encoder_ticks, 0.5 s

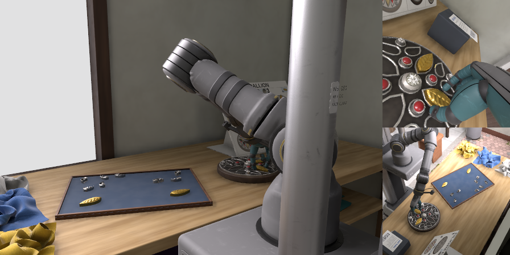R joints -31 58 -70 114 40 26 49, 417 -277 38, 14 -4 -99, -14 -99 2, 19, tips 14 19 104, 13 64 105, 5 37 61. Torso joints 505. Base. Camera -282 471 373, 80 -56 -21, -57 -82 0
1693,2708,1249,3343,2508,2343,2605,19,14,19,104,13,64,105,5,37,61,505,0,0,2048

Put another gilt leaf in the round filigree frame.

1632,2647,1208,3377,2474,2342,2558,25,13,14,104,12,63,105,5,37,62,505,0,0,2048
